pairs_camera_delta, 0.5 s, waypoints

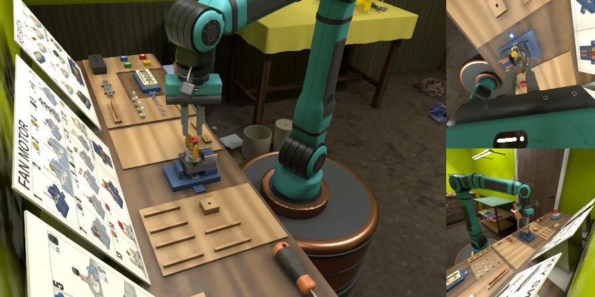R -67 -42 831, -6 82 57, -98 4 -17, 19. Camera 565, 7 -82 -57

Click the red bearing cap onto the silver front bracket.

position x=-3 y=-47 z=+76 rotation rx=-1.3 ry=+19.4 rz=+13.4 grip=+15
